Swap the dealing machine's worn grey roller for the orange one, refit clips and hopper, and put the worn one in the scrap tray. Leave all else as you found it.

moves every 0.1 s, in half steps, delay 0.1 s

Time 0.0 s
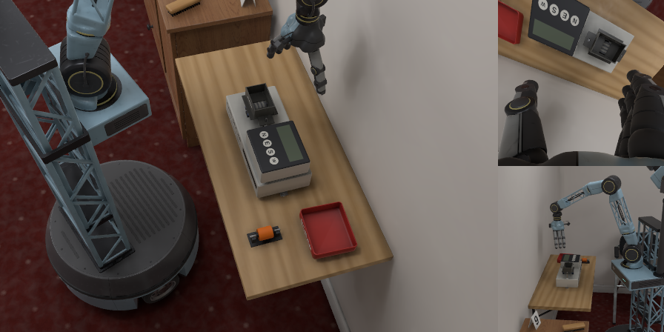C557 R544779511499600500440500580152t500408676i530590678m500590678r470590678e439660514

hold
Ri500503499r500503499
Ri500513494r500513494
Ri500520490r500520490
Ri500527483r500527483
Ri500521485r500521485
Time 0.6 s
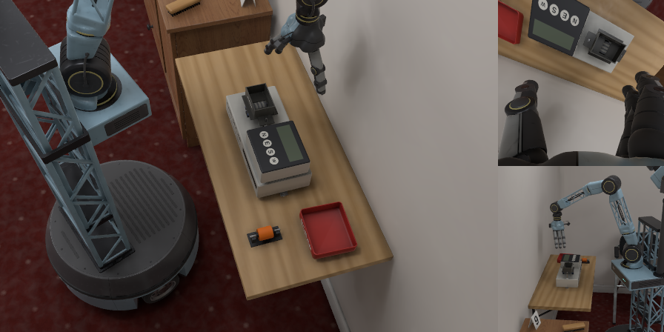C557 R544779511499600500440500580152t500408676i530606671m500590678r470606671e439660514

Ri500513490r500513490
Ri500507494r500507494
hold
hold
R496504500
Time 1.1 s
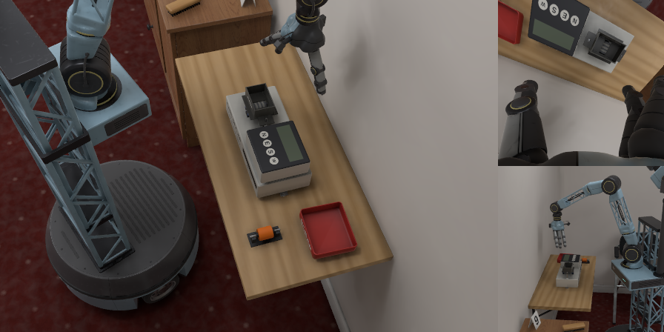C557 R544779511499600500440500580152t500407676i530624657m500590678r470624657e439660514

R490510503
R478520507500504500500
R467530509500510500500
R455542513500518500500
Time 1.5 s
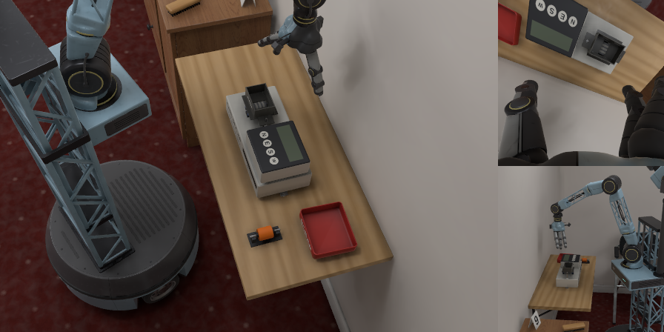C557 R541782511499600500441500581152t500407676i530625657m500590678r470625657e438659514

R445552516500528500500
R440558518500532500500
R438558517501532498500
R443552515501528498500
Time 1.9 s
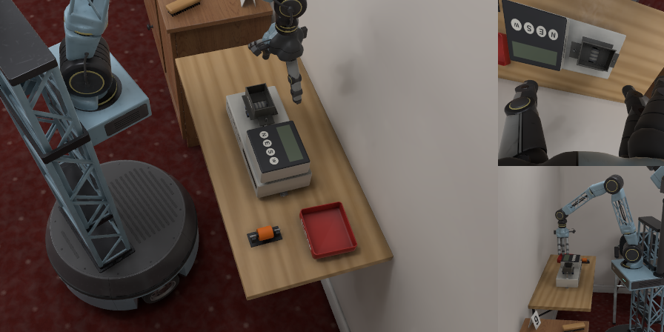C557 R530792515500600500457500590152t500407676i530625657m500590678r470625657e434658515

R450544513502520501500
R464534510501510503500
R481524506
R490514503500500500500
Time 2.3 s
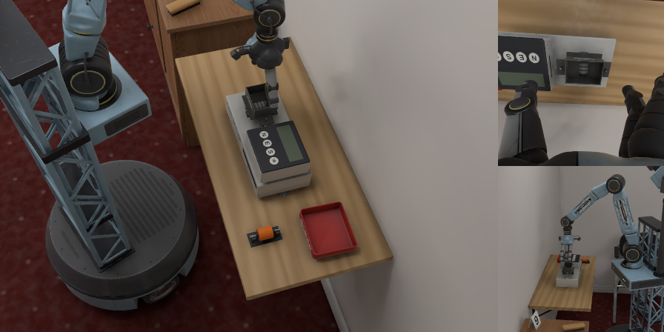C557 R519803518500600500472500596152t500407676i530625657m500590678r470625657e431657516

hold
hold
hold
hold
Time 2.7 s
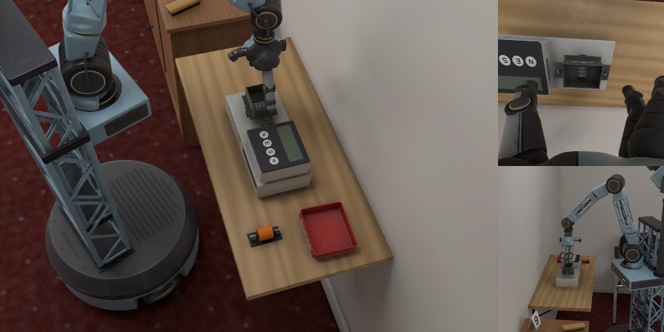C557 R518804518500600500472500596152t500407676i530625657m500590678r470625657e431657516

R501518503t500502500m500498500
R501538503t500505500m500495500
R503550503t500508500m500492500
R501548503t500510500m500491500
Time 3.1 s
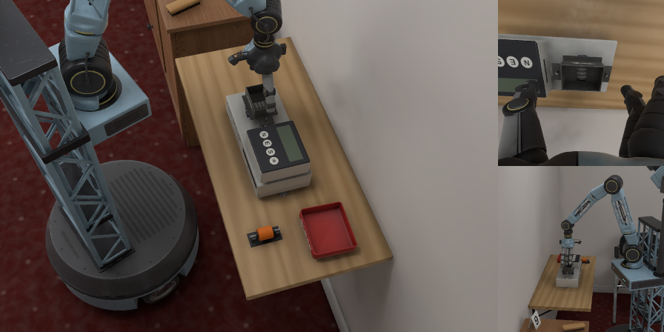C557 R519809519500600500472500596151t500411676i530625657m500586679r470625657e434658517

R501546503t500510499m500490499
R502542501t500509499m500490499
R500530500t500507500m500490500
R498518499t500506500m500490500
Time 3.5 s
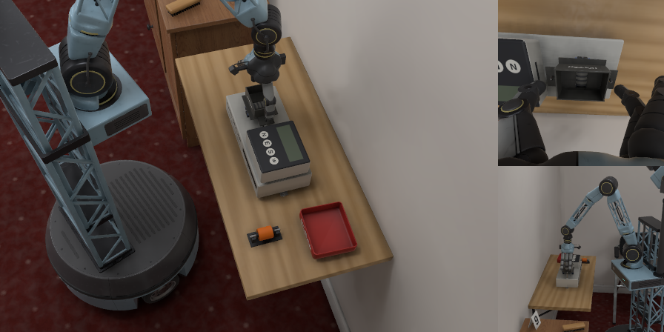C557 R519819519500600500472500596126t500423676i530625657m500573678r470625657e442661518

R500508500t500506500m500489500
Rt500507500m500489500
R500500500t500508500m500489500
Rt500508499m500495500
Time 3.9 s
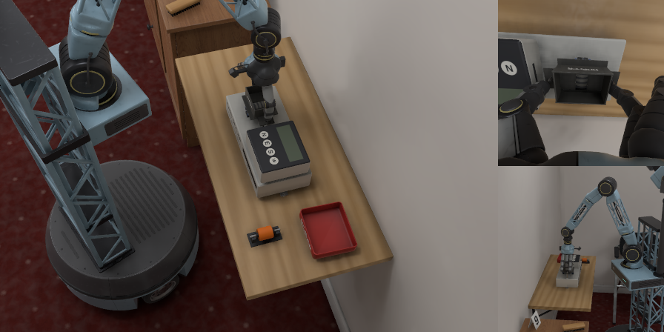C557 R519821519500600500472500596106t500430676i530625657m500560678r470625657e444662518

Rt500509499m500501500
R500498500t500509500m500501500
R500494500t500498500m500498500
R500488500t500501501i500497503m500488500r500497503
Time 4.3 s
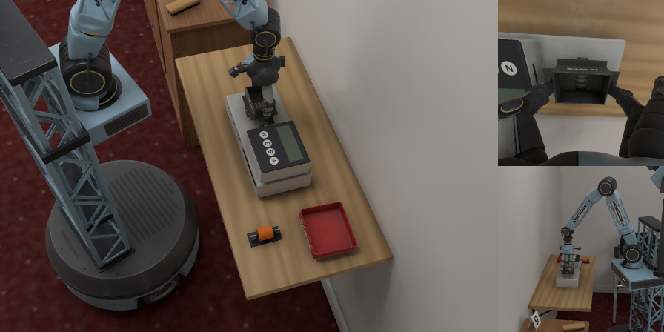C557 R519820519500600500472500596097t500439676i530625657m500559678r470625657e444662518

R500478500t500509501i500493506m500477499r500493506
R499472502t500518500i500493506m500467496r500493506
R496468509t500518499i500492506r500492506
R493466525t500522498i500492506m500467494r500492506
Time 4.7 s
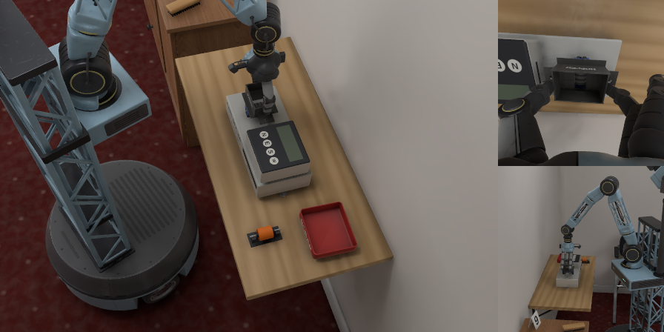C557 R518815520500600500472500596092t500438676i530617663m500554678r470617663e439660518

R485468550t500523498i500492506r500492506
R478472571i500492505r500492505
R474480584t500521499i500492505r500492505
R471490594i500492505r500492505
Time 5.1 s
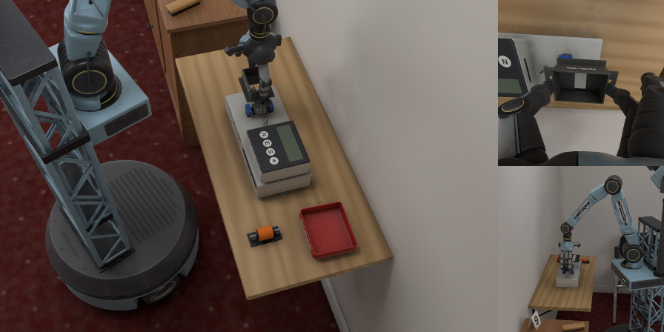C557 R515809531500600500472500596091t500439676i530608669m500554678r470608669e434658519

R472502596i500492505r500492505
R472514596
R472532590
R474546584
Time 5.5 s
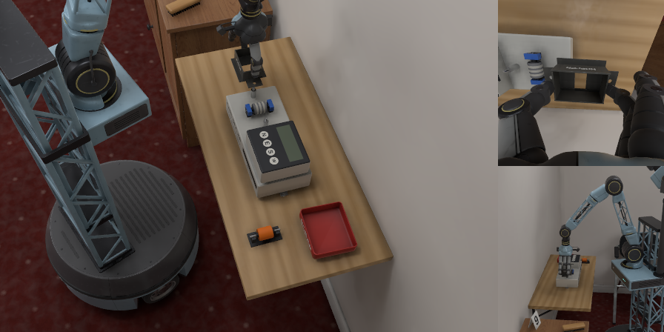C557 R508812555500600499472501596091t500439676i530600675m500554678r470600675e433659527

R479562573
R480576563e545528556
R483586549e553534558
R488590536e557538554
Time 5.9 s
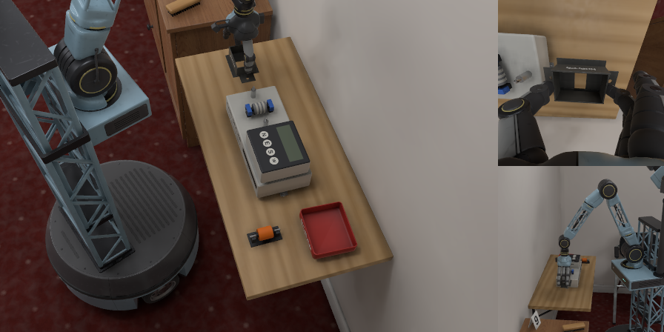C557 R505826568500600499472501596091t500439676i530599675m500554678r470599675e440663535

R494584521
R498572512
R498556506
R500540500
